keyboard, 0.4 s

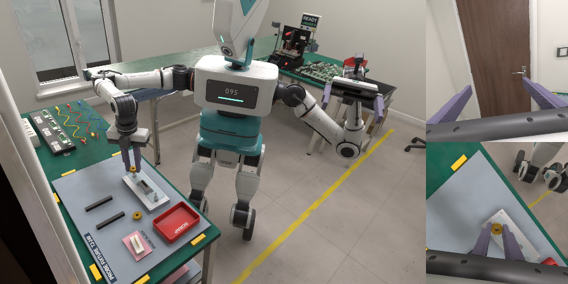R -250 640 712, 0 100 0, 100 0 -9, 27. L 403 311 623, -41 7 -91, -91 -2 41, 128. Base. Camera 716, 4 58 82, 100 -7 0

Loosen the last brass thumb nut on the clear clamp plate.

R> q19 x10
